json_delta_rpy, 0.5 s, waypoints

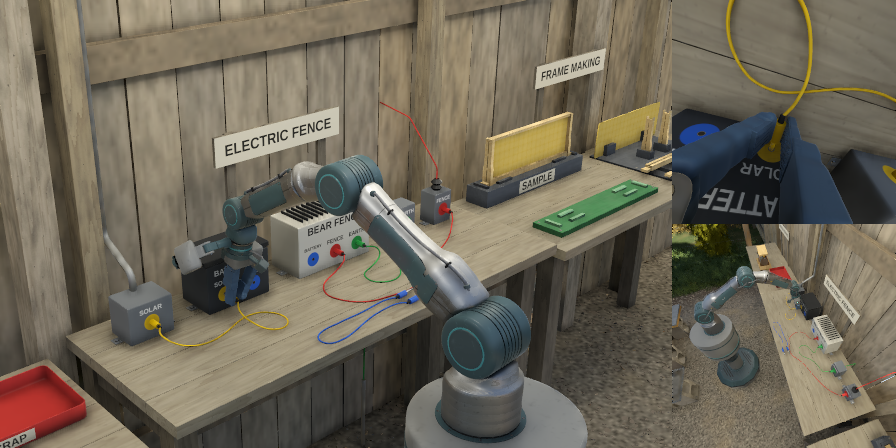R 738 -241 49, 20 -3 -98, 37 93 5, 12. Base. Camera -340 1415 1111, 40 -83 -40, -90 -43 0

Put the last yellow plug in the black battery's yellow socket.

{"arm": {"position": {"x": 26.4, "y": -10.6, "z": -0.9}, "rotation": {"roll": -0.5, "pitch": -0.3, "yaw": 0.0}, "grip": 0.07}, "base": {"forward": 0.0, "left": -0.1, "turn_left": 0.0}}
